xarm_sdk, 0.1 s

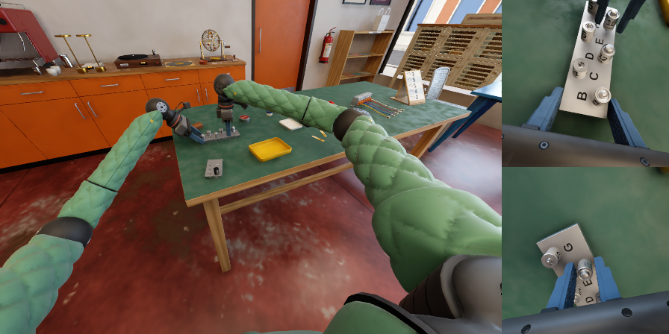R 890 -155 885, 0 0 -100, -98 19 0, 26. L 904 -21 868, 1 -67 -74, -100 -1 0, 60. Camera 146 -27 1297, 72 -24 -65, -31 -95 0
right.set_servo_cartesian([889.7, -155.1, 885.3, 179.8, 0.1, -100.7])
right.set_gripper_position(201)
left.set_servo_cartesian([903.9, -20.7, 868.2, 180.0, -41.9, -89.1])
left.set_gripper_position(463)

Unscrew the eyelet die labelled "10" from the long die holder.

right.set_servo_cartesian([889.4, -155.2, 885.5, 179.8, 0.1, -101.4])
left.set_servo_cartesian([903.6, -20.9, 868.4, 180.0, -42.0, -89.2])
left.set_gripper_position(383)
